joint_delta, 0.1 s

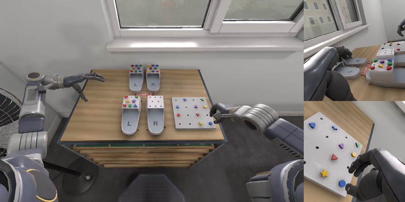R joints 92 76 -106 120 46 -52 40, 414 -317 87, 2 1 -100, 100 0 2, 22, tips 15 28 124, 24 65 125, 6 65 126, -10 40 66, -22 39 59. L joints 48 58 -38 42 105 -99 -66, 543 297 157, -8 -65 -76, -52 68 -52, 96, tips 15 23 117, 21 -116 118, 4 -117 119, -12 -117 115, -28 -114 95. Torso joints 542. Base. Head 0 52. Camera 107 0 622, 62 0 -79, 0 -100 0

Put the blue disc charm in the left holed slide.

R508475472485466517496501t500500500i500500500m500500500r500500500l500500499 L500500500500500500500499t500500500i500499499m500500500r500500500l500500500 B500500500
